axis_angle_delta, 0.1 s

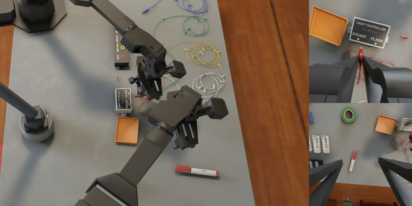R 363 -203 219, -3 0 -100, 3 100 0, 66. L 337 16 61, -17 -5 -98, -1 100 -5, 7. Camera 109 -600 1243, 19 43 -88, 96 -26 9

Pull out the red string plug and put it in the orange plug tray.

right position: 0.0 0.0 0.0; rotation: 0.69 -0.73 0.06 0.1
left position: -2.9 -3.9 1.4; rotation: -0.57 0.04 0.82 3.6; gripper: 0.0
